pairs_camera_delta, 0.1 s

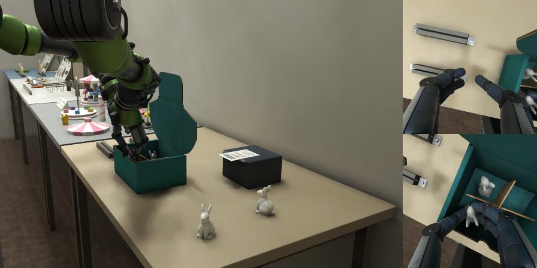R -191 45 1041, 6 86 50, 86 21 -46, 8, tips 0 -12 145, 12 12 147, -12 14 147. L -234 -21 1167, 15 89 43, 59 26 -76, 17, tips 0 18 145, 12 -16 146, -12 -16 146. Base. Camera 382, 0 -97 -25

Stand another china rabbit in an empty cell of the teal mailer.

R: position x=+0 y=+16 z=+4 rotation rx=+0.0 ry=+0.0 rz=+0.0 grip=-8 thumb thumb_x=+0 thumb_y=+6 thumb_z=-2 index index_x=+0 index_y=-8 index_z=-3 middle middle_x=+0 middle_y=-7 middle_z=-2 | L: position x=+0 y=+0 z=+0 grip=+1 thumb thumb_x=+0 thumb_y=+0 thumb_z=+0 index index_x=+0 index_y=+0 index_z=+0 middle middle_x=+0 middle_y=+0 middle_z=+0 | base forward=+0 left=+0 turn_left=+0.0
